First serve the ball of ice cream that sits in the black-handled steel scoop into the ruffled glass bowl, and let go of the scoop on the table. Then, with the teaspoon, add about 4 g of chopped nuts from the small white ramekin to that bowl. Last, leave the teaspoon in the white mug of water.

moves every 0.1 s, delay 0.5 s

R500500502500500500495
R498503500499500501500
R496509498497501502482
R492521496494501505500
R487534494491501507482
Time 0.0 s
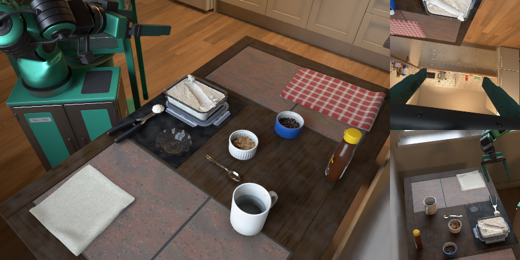C545 R468599449555540574420498560128e352537437

R484545490488502510500
R480554487485503512484
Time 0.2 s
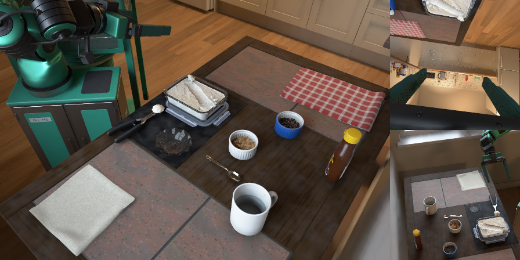C545 R468599449555541573420498560123e353537438

R479558486484503513500
R477560485483504514491
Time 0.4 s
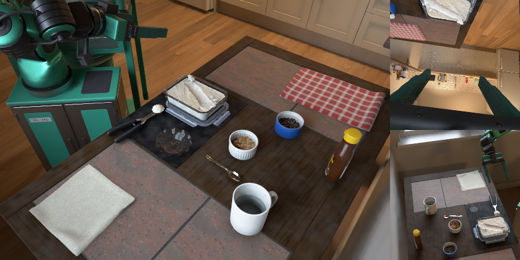C545 R466603448554545571421498561110e353535440

R477559485483504514500
R478557485483503513500
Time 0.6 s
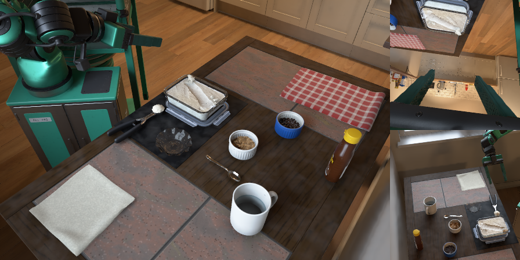C545 R462616445551556565422497563078e354533444

R479557485484503513500
R482554488484504512500
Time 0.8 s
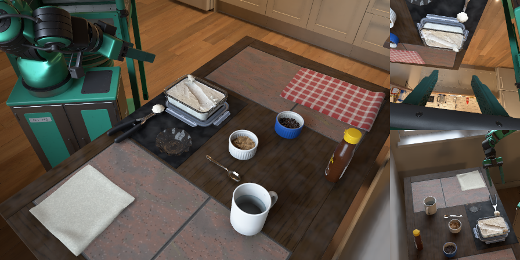C545 R457629441546568557424497565067e357530450

R487548492487503509500
R492541496490502507500
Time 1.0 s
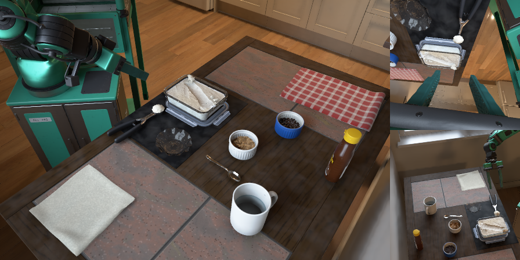C545 R454638439542575550426497567067e360528456

R497529499494502505500
R501517503
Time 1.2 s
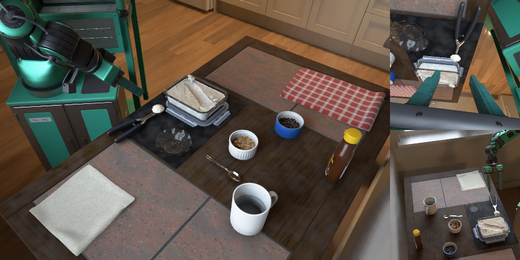C545 R448653435535585539428498569067e363527458

R502507503
R501502502499500500500
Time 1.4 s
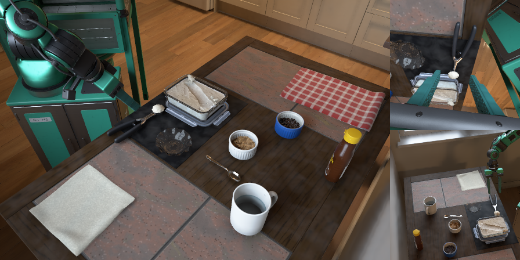C545 R446661434531589533429499570067e366527458

hold
hold
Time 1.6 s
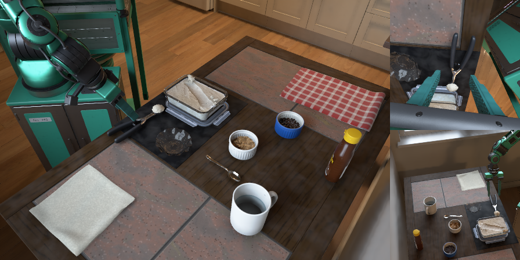C545 R445668433528592529430499571067e368528456

hold
hold
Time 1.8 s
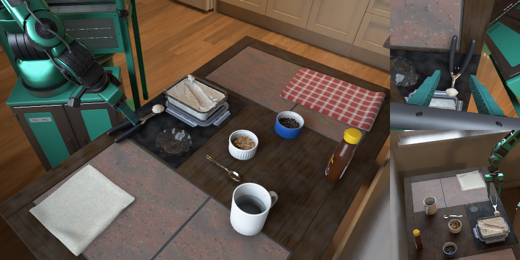C545 R446671434528592528430499572067e369529455

hold
R501498502
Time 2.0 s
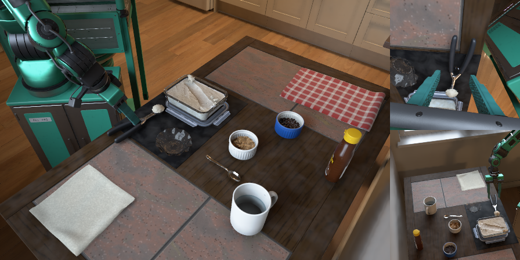C545 R446671434528592527430500572067e369528455

hold
R500498502
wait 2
R501505503
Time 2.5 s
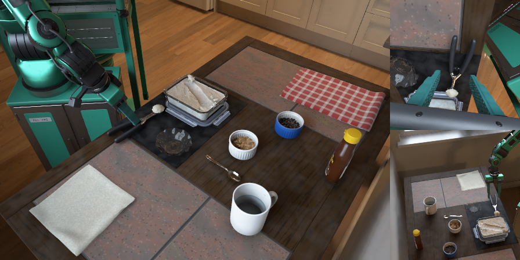C545 R446671434528592527430500572067e369528455

R503511506500501500500
R504519509500502500500
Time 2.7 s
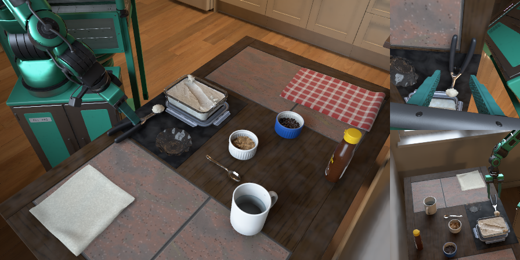C545 R446670434528592527430500572067e369528456

R505523511500503500500
R506523510
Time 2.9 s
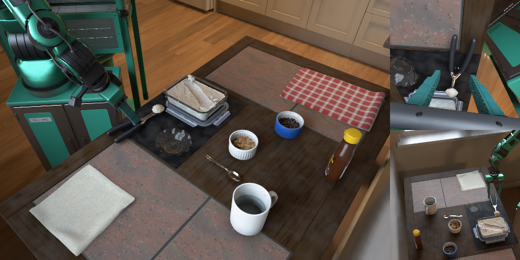C545 R446670434528592527430500572067e369528456

R505520508
R504514505
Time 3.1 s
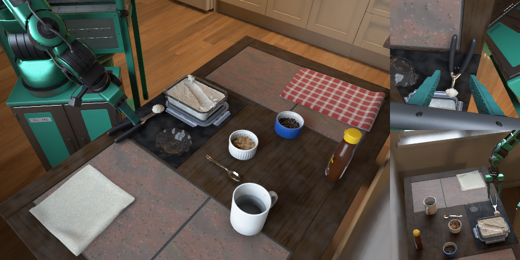C545 R446672434528592527430500572067e370529454

R503509503
hold
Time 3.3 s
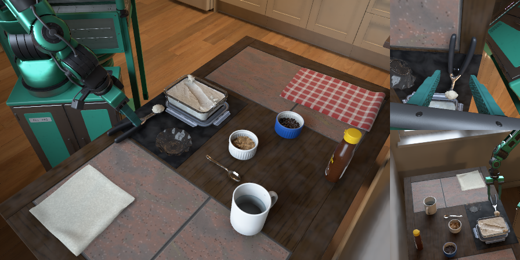C545 R448678437528592527432499573067e371531450

hold
R500499501
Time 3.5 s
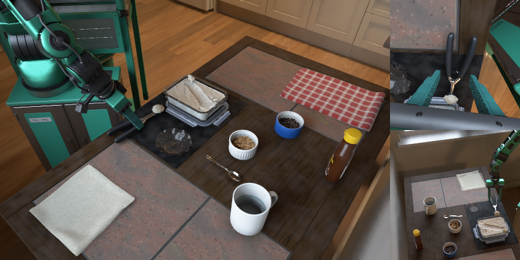C545 R448681438529592527432499574067e373533446

hold
R500499501499500500470
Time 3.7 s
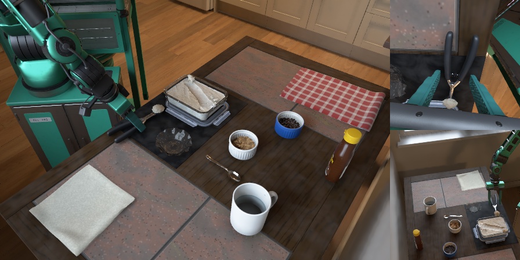C545 R449684439529592527432499574067e375534444

hold
hold
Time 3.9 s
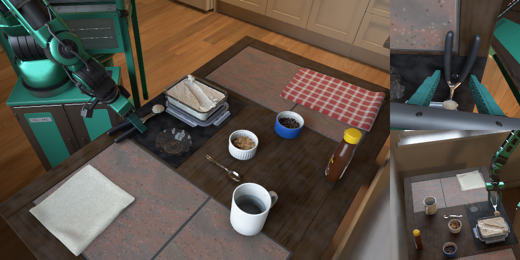C545 R449685439529592527432499574067e375534444

hold
hold
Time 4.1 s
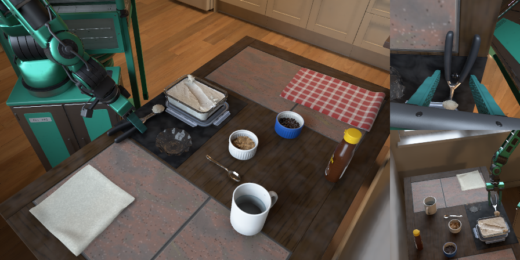C545 R449685439529592527432500574067e375534444

hold
R500498501
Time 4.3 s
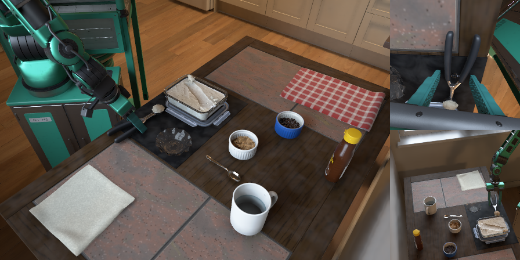C545 R449685439529592526432500574067e375534444

R500494501500500500494
R500489501
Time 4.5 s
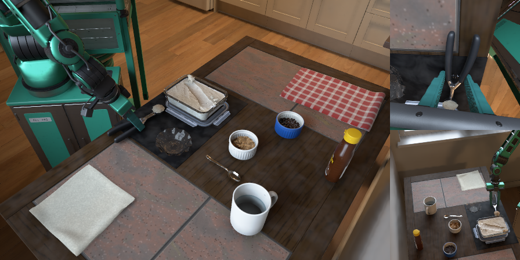C545 R449685439529592526432500574042e375534444

R501481501499499499500
R503475499498497497500
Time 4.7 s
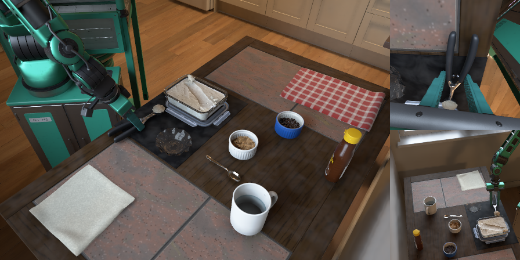C545 R449685439529592526432500574042e375534444

R507473491495493494500
R513474483490488490500
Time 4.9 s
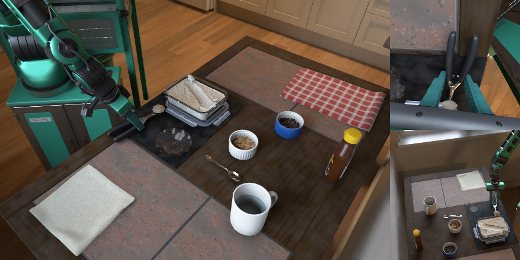C545 R449684439529592526432500574042e375534445

R520479475485483486500
R525483470481479483500
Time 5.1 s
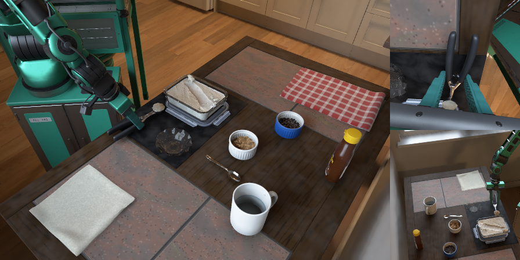C545 R449681439529592526432501573042e373532448

R528483467477477482500
R529480468474476482500
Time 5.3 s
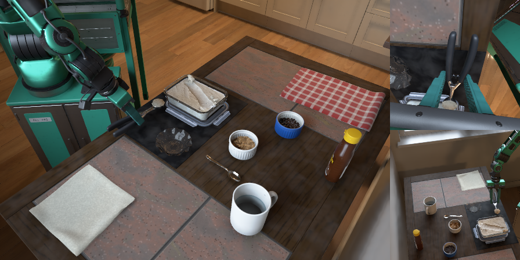C545 R451676437531592524429506570042e372530453

R528479472473477484500
R526478475472478485500
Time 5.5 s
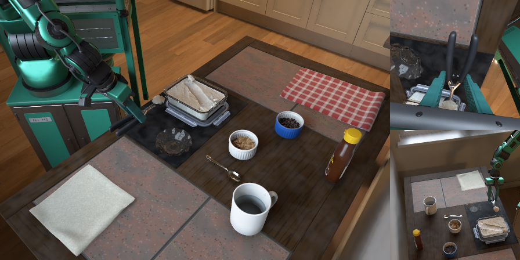C545 R455671432537591519422519560042e370528456

R524476480470480486500
R523475483469481488500
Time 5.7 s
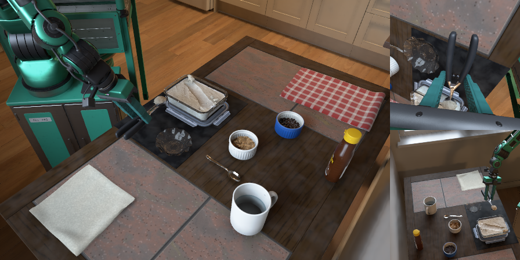C545 R462667423548587509417542536042e370528456

R521476488468482490500
R520477491466482491500
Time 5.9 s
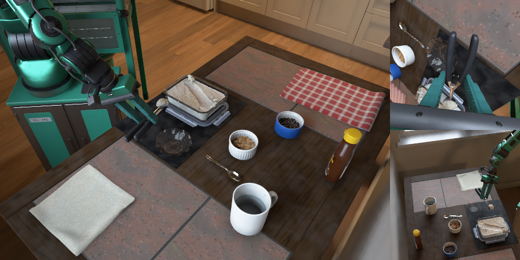C545 R466664418555583503417554517042e369528457

R517479495465484492500
R516481497464485493500
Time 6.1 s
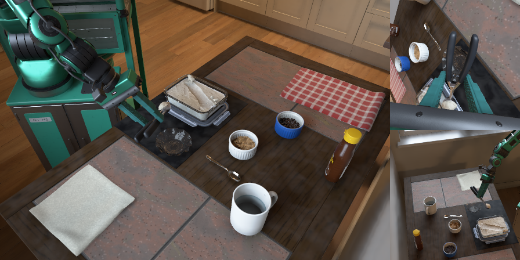C545 R472659414563577495422563492042e369528458

R514485501464487494500e505509477
R512489504465489496500e507512470
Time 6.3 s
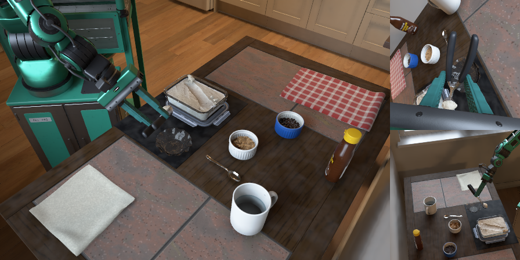C545 R477653410571569485432562462042e370527460

R510493506467491497500
R508496506471494498500
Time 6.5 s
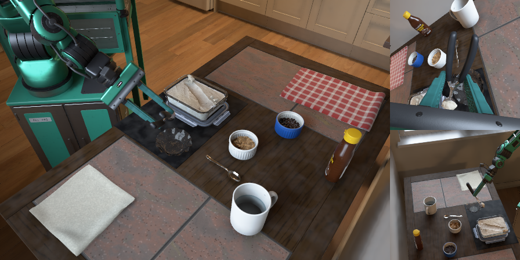C545 R480650409575562479438556444042e370527461

R506499505480496499500
R504500504487497499500
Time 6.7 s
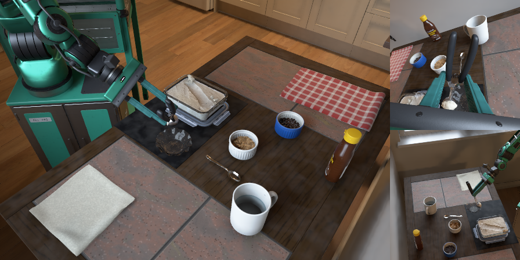C545 R483647409580553472447541426042e371527460

hold
hold
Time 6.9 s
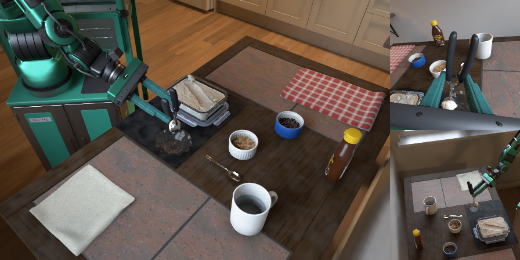C545 R485645410584541464454517413042e373529456

R501498502
hold
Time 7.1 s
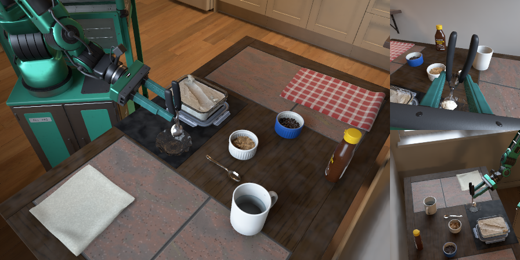C545 R486645410585536461457505410042e375531452

R501499501
R500505501
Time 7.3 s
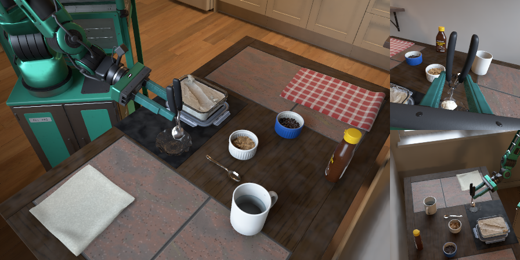C545 R487646410586534461458503409042e376532449

R500511500
R500514500499500500500
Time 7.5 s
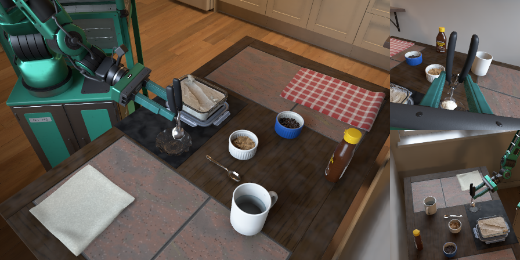C545 R487645410586534461458503409042e376532449

R500513500
R500508501
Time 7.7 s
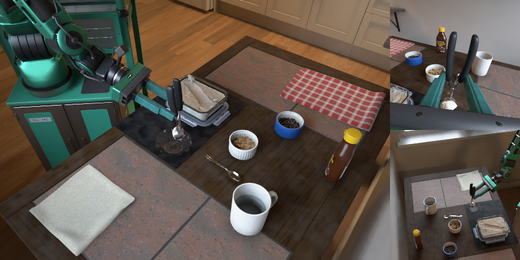C545 R487646410586534461458503409042e376532449

hold
hold
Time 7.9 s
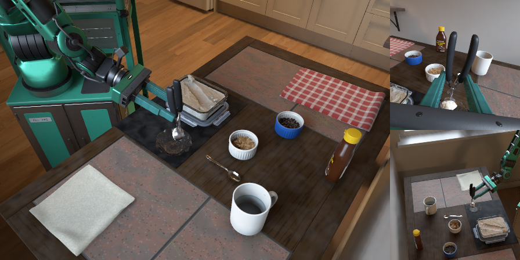C545 R487649410585534461457503410042e377534446

R501499502500500500490
hold
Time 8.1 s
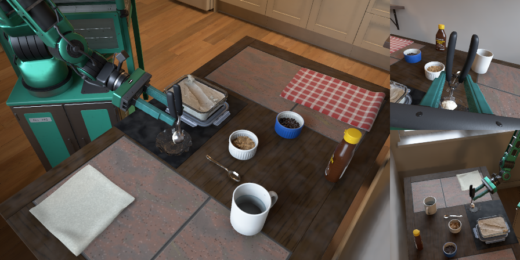C545 R487651410585534461458502409042e378536441

hold
hold
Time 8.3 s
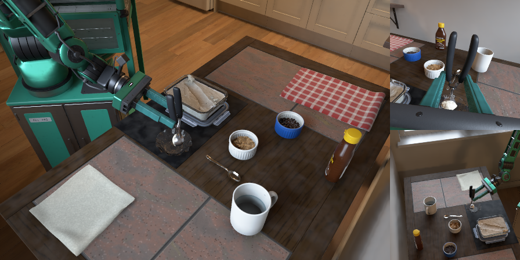C545 R487652410586534461458502409042e378537440

hold
R500498502500500500490
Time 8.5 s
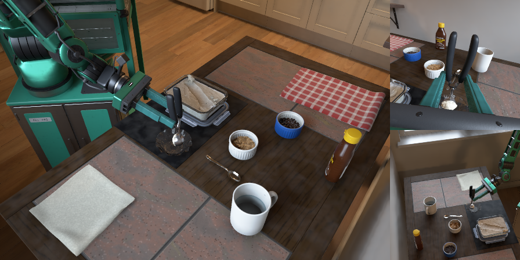C545 R487652410586534461458502409042e378537440

R500498502500500500490
R501498502500500500490
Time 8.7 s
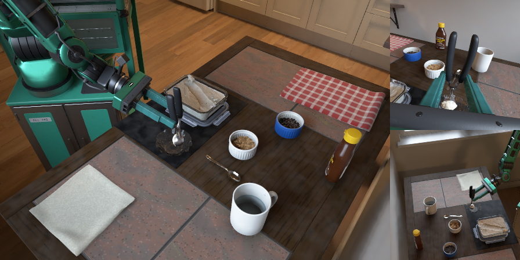C545 R487652410586534461458502409039e378537440

R501499501500500500490
R501499501500500500490
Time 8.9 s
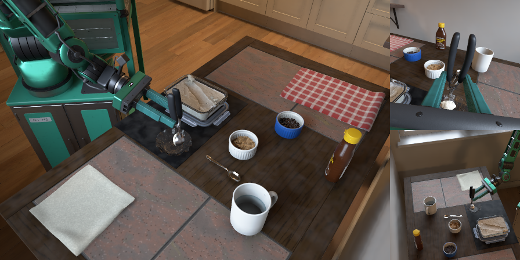C545 R487652410586534461458502409037e378537440

R500499501500501500490
R500498502500500500490
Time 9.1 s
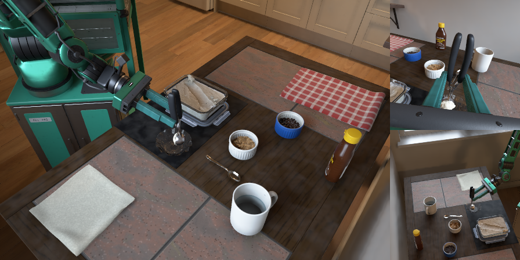C545 R487652410586534461458502409037e378537440

R501498502500500500500
R501499502
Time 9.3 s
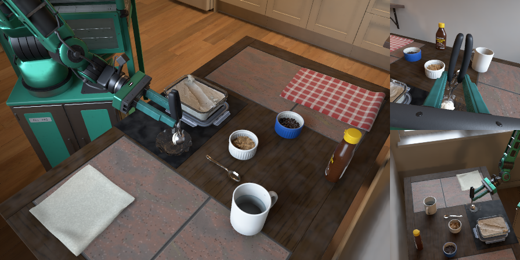C545 R487652410586534461458502409035e378537440

R501499502
hold
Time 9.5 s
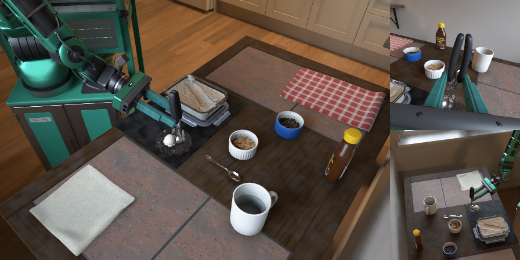C545 R487652410585534461457502410035e378537440

hold
R501493502
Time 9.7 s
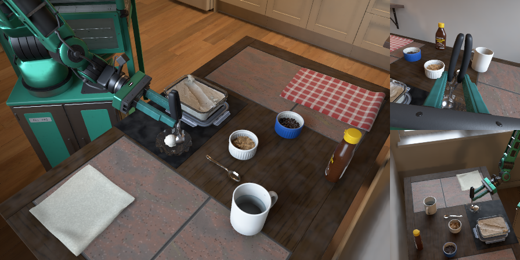C545 R487652410586534461458503410035e378537440

R502486501499500501500
R504479500497499503500
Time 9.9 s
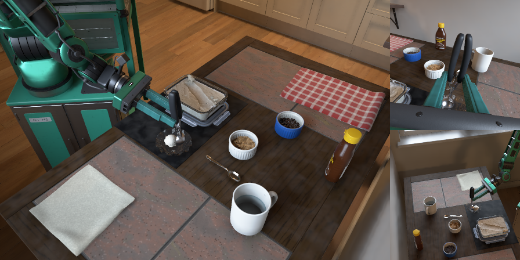C545 R487652410585534461457503410035e378537440

R507475497494498506500
R513478493489496513500
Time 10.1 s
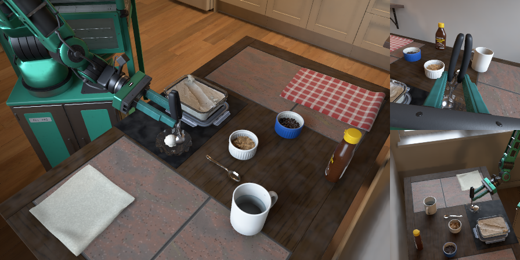C545 R487652410585534461457503410035e378537440

R517487489483494521500
R519498485478491526500
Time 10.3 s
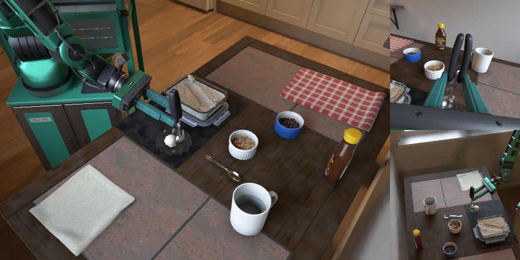C545 R487649410585534461458502409035e377535444

R519507482476489530500
R518515480476487532500
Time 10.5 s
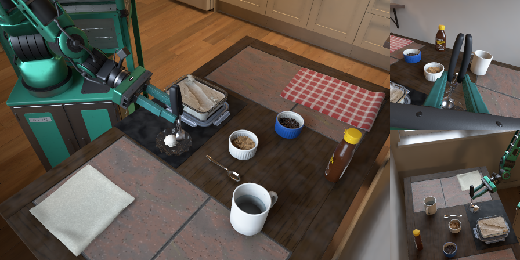C545 R488644409585536461459497409035e376531452

R514519481478485531500
R509523479480483531500
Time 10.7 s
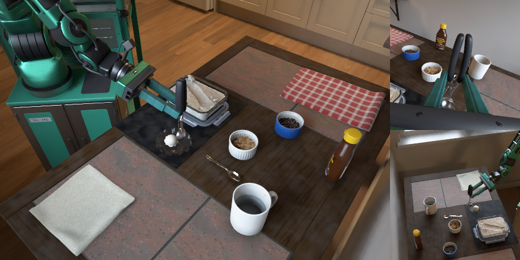C545 R492642406581543460465481408035e377528459

R506526477481481532500
R501527476482479532500
